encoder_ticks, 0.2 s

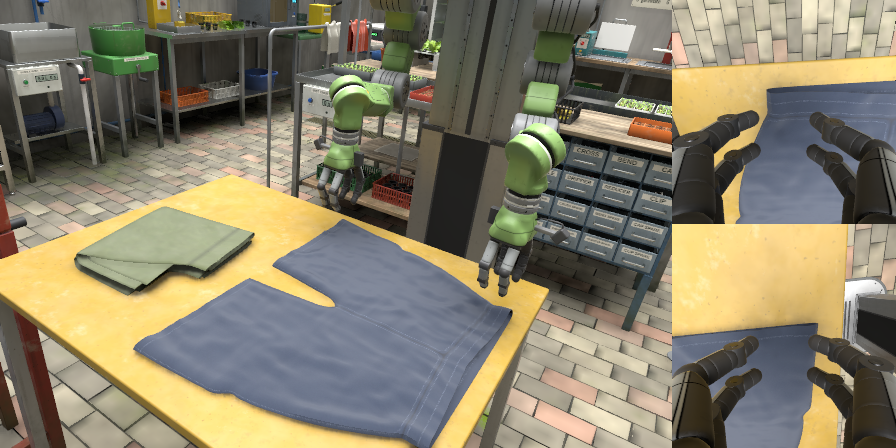R joints -10 -51 68 86 133 129 -31, 337 -151 86, 0 0 -100, -100 8 0, 47, tips 18 -32 147, 18 31 146, -18 31 146, -18 -31 146. L joints 13 -24 58 73 129 136 -69, 432 278 90, 0 0 -100, 100 -9 0, 48, tips 18 32 147, 18 -32 146, -18 -32 146, -18 32 146. Torso joints 773. Base. Camera 1296 437 593, -76 -47 -45, -56 83 7
1929,1468,2826,3023,3563,3519,1690,47,18,-32,147,18,31,146,-18,31,146,-18,-31,146,2196,1780,2708,2876,3514,3600,1260,48,18,32,147,18,-32,146,-18,-32,146,-18,32,146,773,0,0,2048

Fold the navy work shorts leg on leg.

1898,1450,2817,3041,3575,3509,1683,48,18,-32,147,18,32,147,-18,32,147,-18,-32,147,2221,1803,2677,2871,3529,3578,1302,48,18,32,147,18,-32,147,-18,-32,147,-18,32,147,773,0,0,2048
